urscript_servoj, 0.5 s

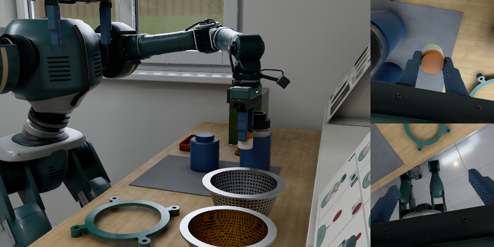R joints 146 40 -113 101 -47 98 -125, 377 -177 378, 0 0 -100, 0 -100 0, 110. L joints 99 22 -102 65 -79 85 -126, 578 139 144, 1 -1 -100, 21 -98 1, 35. Torso joints 335. Base. Camera 1041 -704 399, -59 77 -23, 79 61 -1
servoj([2.5455, 0.6895, -1.9745, 1.7563, -0.8186, 1.7117, -2.1750]) # right
rq_move(0) # right
servoj([1.7320, 0.3824, -1.7841, 1.1422, -1.3718, 1.4869, -2.1907]) # left
rq_move(174) # left
set_torso([0.335])
set_base([0.000, 0.000, 0.0000])

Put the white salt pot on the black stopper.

servoj([2.5457, 0.6897, -1.9746, 1.7576, -0.8190, 1.7110, -2.1742]) # right
servoj([1.8874, 0.5337, -1.7693, 1.2163, -1.3037, 1.6280, -2.2637]) # left
rq_move(255) # left
